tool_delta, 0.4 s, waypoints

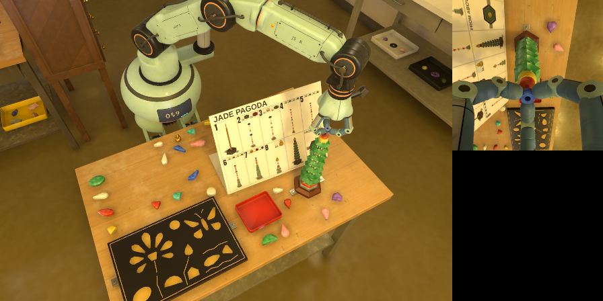R 280 723 619, 1 100 -1, -7 0 -100, 14, tips 0 -15 131, 14 7 132, -13 7 131. Base. Camera 1029, -1 79 61, 100 2 0

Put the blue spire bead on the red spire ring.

R501501510500500499486t500503498i494497496m505497497 B500500500
